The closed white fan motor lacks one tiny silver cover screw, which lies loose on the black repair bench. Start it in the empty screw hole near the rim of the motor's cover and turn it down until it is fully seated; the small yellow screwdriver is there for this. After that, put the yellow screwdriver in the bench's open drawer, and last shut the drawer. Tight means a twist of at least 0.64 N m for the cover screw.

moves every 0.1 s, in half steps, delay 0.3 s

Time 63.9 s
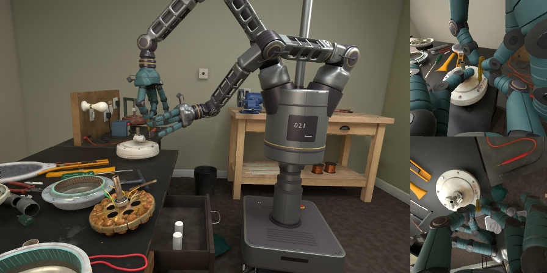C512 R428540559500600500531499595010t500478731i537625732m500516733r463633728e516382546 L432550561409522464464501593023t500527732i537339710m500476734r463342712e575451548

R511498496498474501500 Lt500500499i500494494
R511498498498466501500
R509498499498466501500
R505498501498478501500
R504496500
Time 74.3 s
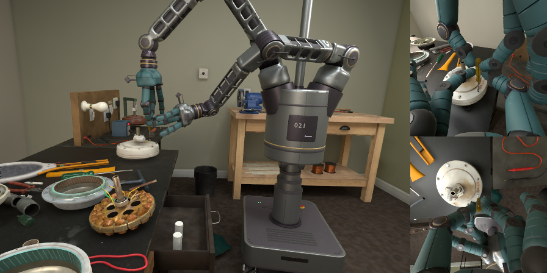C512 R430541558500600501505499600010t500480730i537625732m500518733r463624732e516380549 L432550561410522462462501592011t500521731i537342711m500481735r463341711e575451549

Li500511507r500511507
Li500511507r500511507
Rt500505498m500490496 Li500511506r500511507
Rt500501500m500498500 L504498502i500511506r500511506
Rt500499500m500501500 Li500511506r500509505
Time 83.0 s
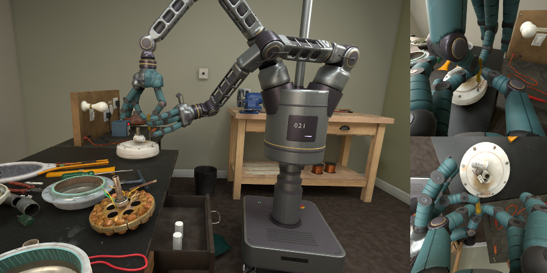C512 R428541558500600500402500479019t500475731i537624732m500523734r463624732e508374572 L432550562410522462462501592011t500521731i537376732m500482734r463375732e575451549

R501494502500390500500 L503498501
R502494503500392500500
R500496504500424500500
R501498502500468500500
hold
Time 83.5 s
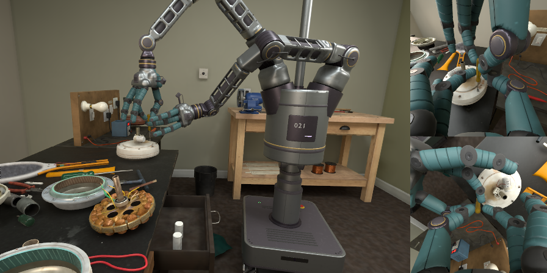C512 R428540558500600500459500409019t500476731i537624732m500523734r463624732e505373581 L432550561410522462462501592011t500521732i537376732m500482734r463375732e574451549

hold
R502498503t500499501i500522488m500501501r500521489
Rt500503501i500540475m500497501r500540474 Lm500516494
Ri500537476
Rt500503501m500495500
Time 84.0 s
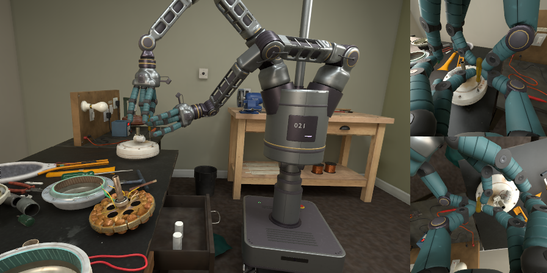C512 R428540558500600500482501402019t500476731i537627730m500523734r463628731e505373582 L432550561410522462462501592011t500521731i537376732m500482734r463375732e574451549

Rt500498501m500495500r500507494
Rt500503499i500499501m500493498r500499501
Rt500508497i500492507m500487495r500491507
Rt500512495i500490508m500483492r500490508
R501498502i500490508r500490508 Lt500491497m500512496
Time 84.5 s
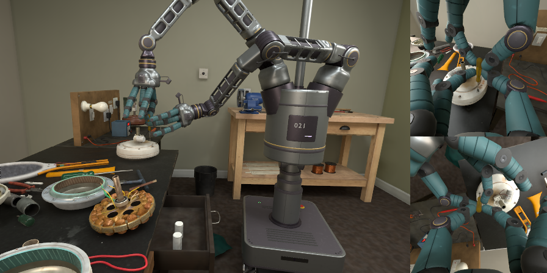C512 R428540559500600500482501402014t500478732i537664707m500519735r463664707e505373583 L432550561410522462462501592011t500521731i537376732m500482734r463375732e574451549

R501500502t500512496i500490508m500482493r500490507 Lt500497499m500504499
R503500501498508501500t500512496i500490507r500490507 Lt500501500m500499500
R503500501498546501500i500489507r500489507e496510477 Lt500501500m500499500
R504500500500586500500i500489507r500489507 Lt500502500m500498500
R504500500500608500500i500489507r500489506 Lt500503499m500498499
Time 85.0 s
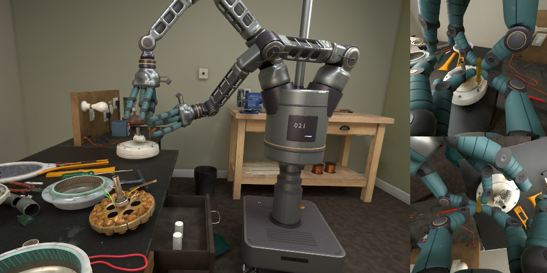C512 R428540559500600500482501402011t500480731i537651718m500518734r463650718e505374582 L432550561410522462462501592012t500522732i537376732m500482734r463375732e574451549

R505500501500612500500i500489506r500489506 Lm500498499
R506500503500614500500r500489506 Lt500502500
R505500501500616500500 L501492502
R504500500498618501500i500495502m500481492r500492504 Lt500501500i500490496r500491496
R504500500499618503500t500510496i500494502 Li500479489m500499501r500478488
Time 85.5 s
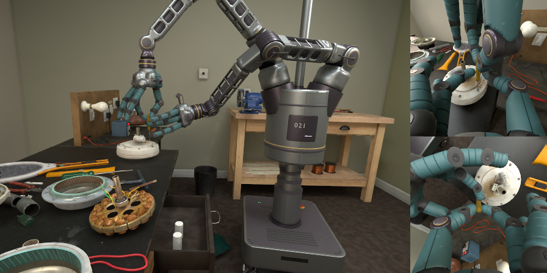C512 R428541559500600500410500456010t500481731i537632729m500519735r463632728e507374573 L432551561410522462462501592019t500525731i537376732m500478734r463375732e574451549

R505500501500616500500 Lt500501500i500478488r500470482
R507500500500616500500 Li500478486m500498501r500475483
R505500501500616500500 Li500481486r500482486
R504498500499616503500e511528440 Li500484488r500489491
R504500500499616503500 Li500489491
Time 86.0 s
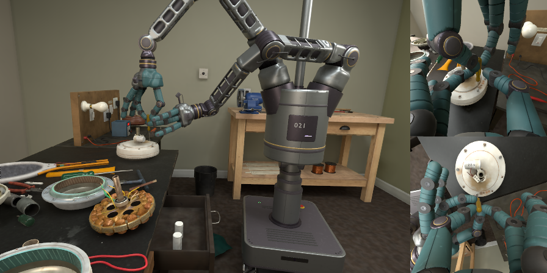C512 R429541558501600500413500550010t500481731i537625731m500519735r463625732e511376562 L432550561410522462461501592021t500526731i537356722m500477734r463351719e574451549

R507500500501614502500 Li500494495
R504498502501578502500 Lr500499499
R503498501501532502500
hold
Lt500501501
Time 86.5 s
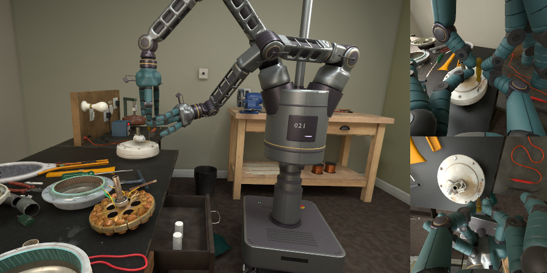C512 R429541558500600500503500600010t500481731i537625731m500519734r463625732e515381549 L432550561410522462461501592022t500526731i537337707m500476734r463337707e574451549

R503498501498500501500 Lt500500501m500501500
Lt500496500m500505500
Lt500495500
Lt500495500m500505500
R503498501500500500500 Lt500495500m500505500
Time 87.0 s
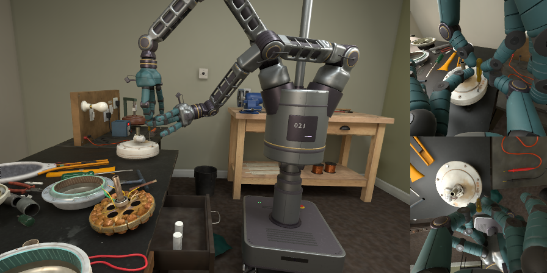C512 R429541558500600500506500600010t500481731i537625731m500519734r463625732e515381549 L432550561410522462462501592022t500526732i537337707m500476734r463336707e575451549

Lt500498499i500501501m500503499r500501501
L503496501t500494497i500507506m500510496r500508507
Lt500490495i500510508m500517492r500510508
Lt500489495i500510508r500510508
Lt500488496i500510508m500517493r500510508
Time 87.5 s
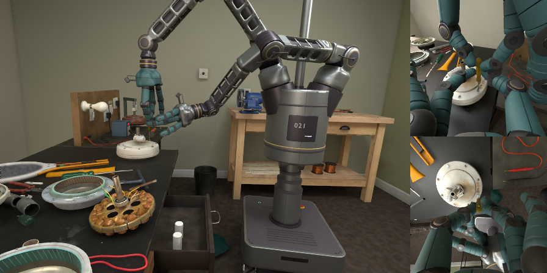C512 R429541558500600500506500600010t500481731i537625731m500519734r463625732e515381549 L432550561410522462462501592013t500522732i537337707m500481735r463337707e575451549

L504496502i500510507r500510507
Li500511507r500511507
Li500511507r500511507
Rt500509497i500499501m500484494 Li500511507r500511507
Rt500504499m500493498 Li500511506r500511506
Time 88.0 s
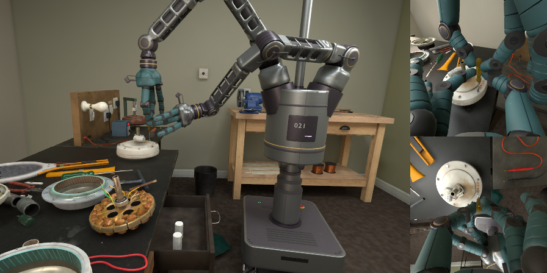C512 R429541558500600500506500600010t500481731i537625731m500519734r463625732e515381549 L432550561410522462462501592010t500521731i537352720m500483734r463353720e575451549

Rt500499500i500500499m500501500 L504498502i500511506r500511506
Rt500499500i500500499 Li500510505r500508504
R502500503500496500500t500498500m500501500 Li500508504r500508503
R502500503500462500500t500498500i500501500m500502500
R502498503500416500500t500496500m500504500
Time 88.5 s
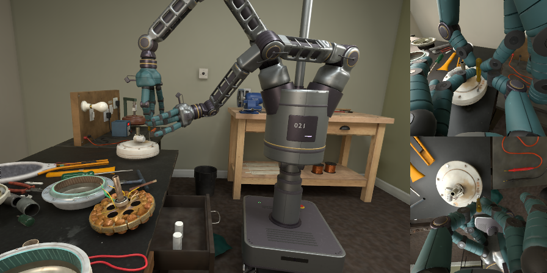C512 R429541558500600500506500600013t500479731i537624731m500521735r463625732e515381549 L432550561410522462462501592010t500521732i537370730m500482734r463370730e574451549

R500496504500388500500t500496499m500505500
R500496504500382500500t500496499m500505500
R499496503499384498500m500505501
R501496502499384498500m500505501
R501496502499384498500m500502501
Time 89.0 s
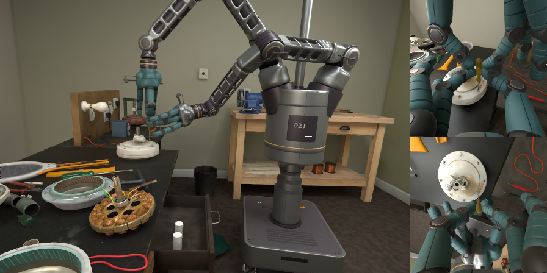C512 R429541558500600500446499584018t500476731i537625731m500522734r463625732e512377558 L432550562410522462462501592010t500521732i537375732m500483734r463376732e574451549

R502494503500386500500t500499501m500499500
R501494502500386500500i500511495r500511495 L503498501
R502494503502386499500i500525487m500498500r500522488
R502496503502388499500t500500501i500526485r500522488
R501494502500390500500i500523485r500521486
